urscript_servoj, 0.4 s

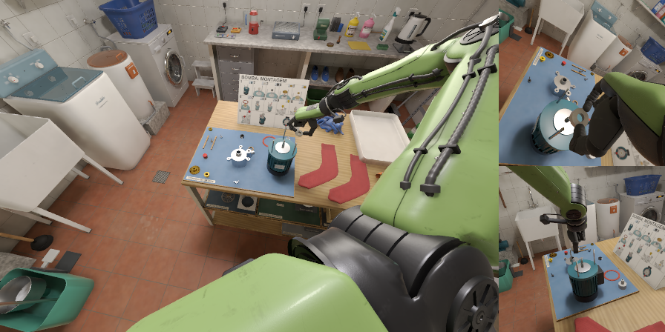R joints -47 119 87 28 89, 492 -426 305, 0 0 -100, 78 62 0, 14, tips 18 27 107, 18 66 108, 7 45 62, -10 43 56. Torso joints 876. Base. Head -25 55. Camera 117 -30 800, 52 -24 -82, -42 -91 0
servoj([-0.8128, 2.0793, 1.5257, 0.4904, 1.5568])
rq_move(218)
set_thumb([0.018, 0.027, 0.107])
set_index([0.018, 0.066, 0.108])
set_middle([0.007, 0.045, 0.062])
set_ring([-0.010, 0.043, 0.056])
set_torso([0.876])
set_base([0.000, 0.000, 0.0000])
set_head([-0.4289, 0.9643])

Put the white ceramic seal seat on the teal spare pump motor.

servoj([-0.8113, 2.0733, 1.5255, 0.4904, 1.5519])
rq_move(255)
set_thumb([0.018, 0.034, 0.104])
set_index([0.019, 0.059, 0.106])
set_ring([-0.010, 0.043, 0.055])
set_base([0.000, 0.000, 0.0838])
set_head([-0.4261, 0.9649])
